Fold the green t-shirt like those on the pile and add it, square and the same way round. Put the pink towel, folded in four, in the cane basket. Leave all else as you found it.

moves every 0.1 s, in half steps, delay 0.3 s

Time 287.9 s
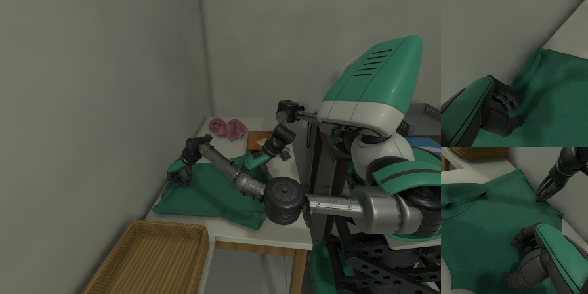C529 R523635417500600500400500501052t515513624i521580625m504580625r488581621l473583609e574595498 L453634424500600500590500457014t515468624i521439625m504439626r487438622l472436610e534599354

hold
R506504497
R511504495
R519504492
R525504491i500499500m501500500
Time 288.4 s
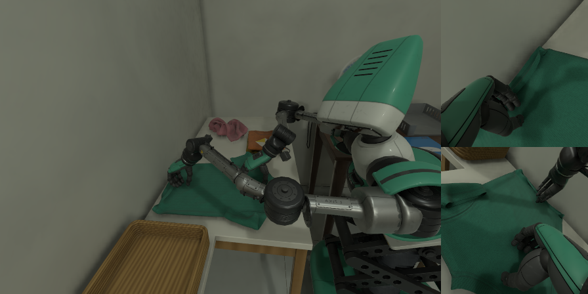C529 R523635417499600500400499501052t515513624i521580625m504580625r488581621l473583609e574595498 L454634424500600500590500457014t515468624i521439625m504439626r487438622l472436610e534600354

R527504489
R529504489i501498500
R531504488
R531504488m500499501
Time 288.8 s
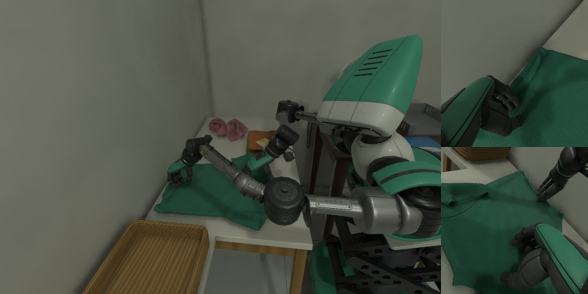C529 R526635415499600500400499501053t515513624i521581625m504581625r488581621l473583609e574595498 L453634424500600500590500457014t515468624i521439625m504439626r487438622l472436610e534600354

R531504488
R529504489i500497500
R527504489m500498500
R525504489
